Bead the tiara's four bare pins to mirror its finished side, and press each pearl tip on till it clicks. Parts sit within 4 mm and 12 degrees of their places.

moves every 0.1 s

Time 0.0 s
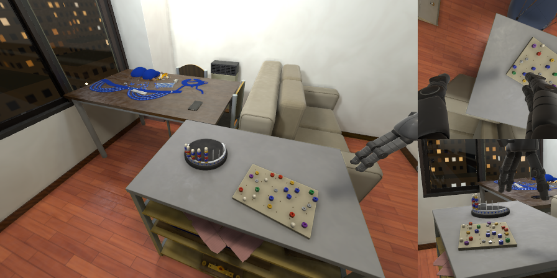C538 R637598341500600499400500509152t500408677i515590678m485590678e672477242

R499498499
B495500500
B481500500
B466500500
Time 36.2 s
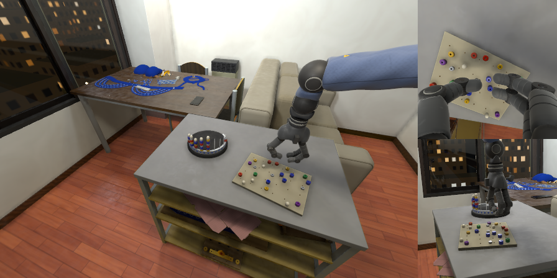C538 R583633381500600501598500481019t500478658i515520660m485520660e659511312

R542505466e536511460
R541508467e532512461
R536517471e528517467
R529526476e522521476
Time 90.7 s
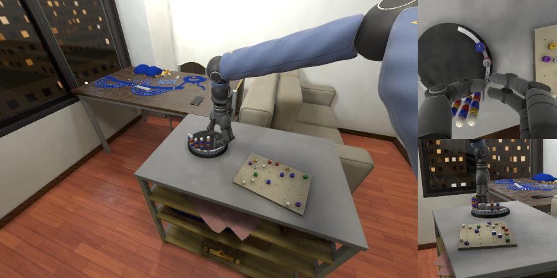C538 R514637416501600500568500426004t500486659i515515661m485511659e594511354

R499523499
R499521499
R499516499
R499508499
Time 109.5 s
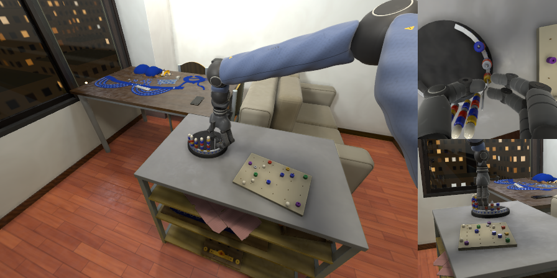C538 R514640416501600500568500427005t500485659i515515660m485510658e594514355

Rt500498500i500502500m500502500
R499497499t500497500i500503500m500503500
R499491499t500495500i500505500m500505500
R500482499t500495500m500507501
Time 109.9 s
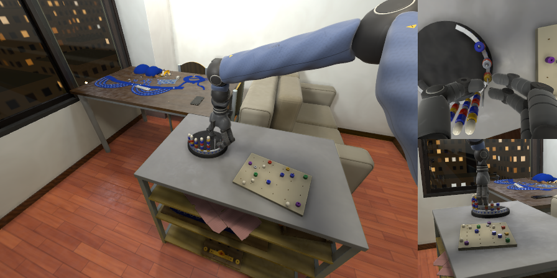C538 R514638416501600500568500427012t500481659i515519660m485513658e594513354

R504471497i500502500m500507502e505483492
R511464493e512478488
R525472485e527484485
R538487478e539492483
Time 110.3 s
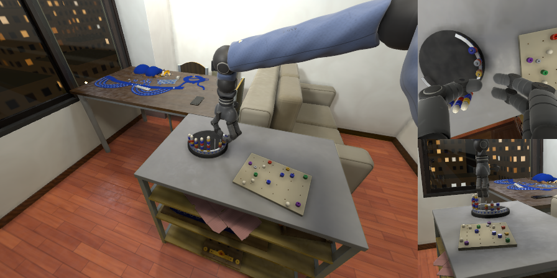C538 R522627412501600501568500427018t500479659i515520661m485519660e601505349

R546499475499501500500e546498481
R546503475m500501500e545501481
R545505475499501500500e544504480
R544505475e542504479
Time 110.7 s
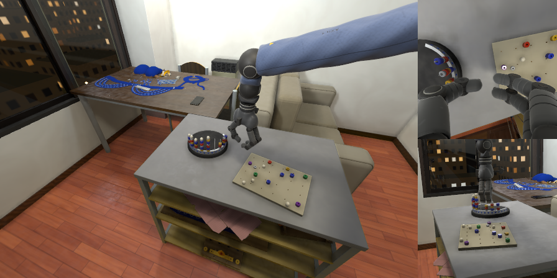C538 R541629401500600501567500426019t500478659i515520661m485520660e620504340

R545505474500501500500e542505477
R545505474e540505476
R545505474499502499500
R545505475
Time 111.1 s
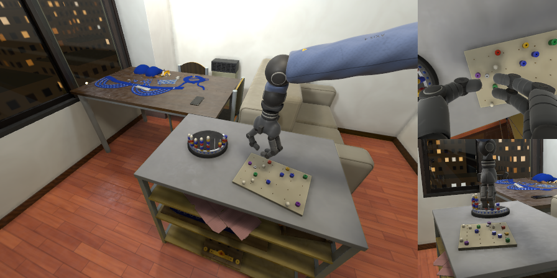C538 R560631390500600500565500424019t500478659i515520661m485520660e638505330

R546505475
R546505475500501500500e539508468
R544507475e536509468
R543512475e534513470
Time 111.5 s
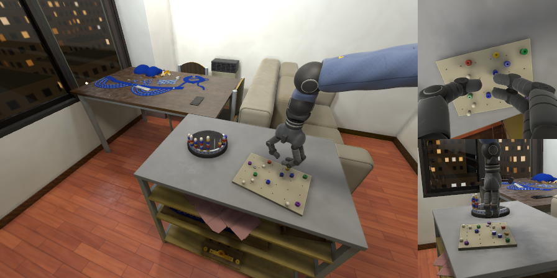C538 R580635380500600501565501424019t500478659i515520661m485520660e654508316

R537521479499501499500e529518477
R529527484e521519485
R516527490e512517494
R506521495e506513500
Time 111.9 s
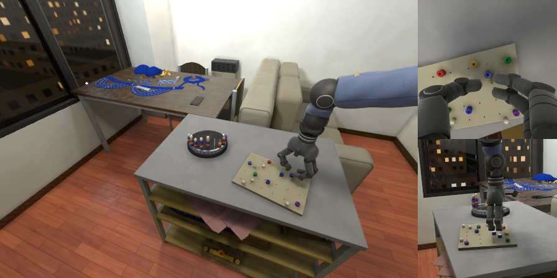C538 R590646374500600500564500423019t500478659i515520661m485520660e663515309

R500511498
hold
R499499499
hold
hold
